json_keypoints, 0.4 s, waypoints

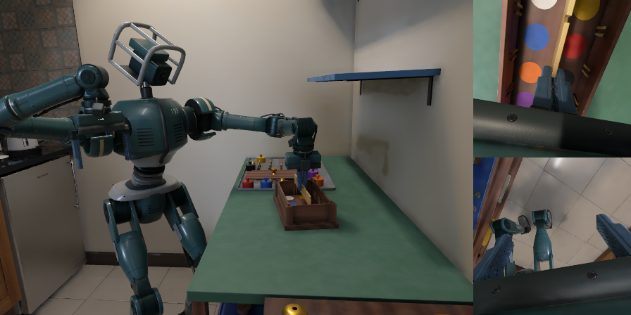R 372 -272 270, 0 0 -100, 0 -100 0, 110. L 520 316 94, -11 8 -99, 59 80 0, 4. Base. Camera 1240 -488 443, -78 58 -22, 60 80 -5
{"right": {"points": [371.7, -272.5, 390.0, 371.7, -207.4, 270.0, 371.7, -337.4, 270.0]}, "left": {"points": [533.0, 306.7, 212.8, 526.9, 326.2, 93.9, 512.5, 306.8, 93.9]}, "base": [0.0, 0.0, 0.000]}

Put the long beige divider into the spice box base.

{"right": {"points": [371.6, -272.5, 390.0, 371.6, -207.5, 270.0, 371.5, -337.5, 269.9]}, "left": {"points": [531.7, 306.8, 182.3, 524.5, 324.6, 63.4, 512.6, 308.5, 63.4]}, "base": [-0.2, -0.1, 0.000]}
